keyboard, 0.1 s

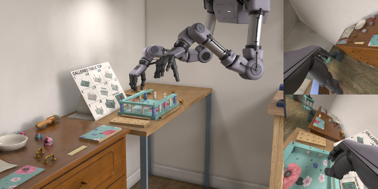R -23 456 2095, 2 100 -3, -76 -1 -64, 28, tips 15 25 124, 22 68 126, 5 68 125, -11 40 66, -27 38 59. L 107 288 1540, -4 94 -35, 77 26 59, 96, tips 15 12 123, 26 -105 124, 5 -106 125, -16 -106 122, -40 -102 103. Base. Camera 604, 0 23 97, 100 1 0

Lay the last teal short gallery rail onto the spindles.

R> d2 f2 w22 e4
